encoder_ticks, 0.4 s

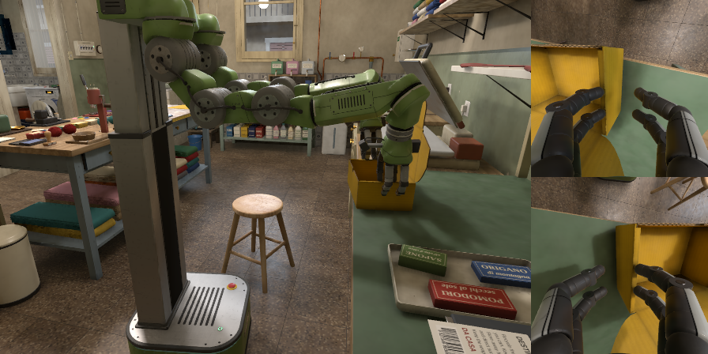R joints 15 43 39 20 67 -131 -51, 664 -267 906, 5 32 -95, 2 95 32, 41, tips 18 -28 147, 18 29 146, -18 29 147, -18 -28 147. L joints -11 44 38 20 58 -118 -38, 673 6 906, 4 -33 -94, 2 94 -33, 42, tips 19 28 147, 18 -30 146, -18 -29 147, -18 28 147. Torso joints 637. Base. Camera 405 -1128 1218, -8 94 -33, 100 8 0
2214,2537,2496,2277,2807,560,1464,41,18,-28,147,18,29,146,-18,29,147,-18,-28,147,1928,2549,2483,2272,2712,706,1617,42,19,28,147,18,-30,146,-18,-29,147,-18,28,147,637,0,0,2048

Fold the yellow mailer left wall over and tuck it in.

2214,2454,2566,2323,2796,574,1496,38,18,-28,146,18,26,147,-18,27,146,-18,-28,147,1925,2555,2464,2288,2687,724,1581,37,19,28,147,18,-25,148,-18,-27,146,-18,28,147,636,0,0,2048
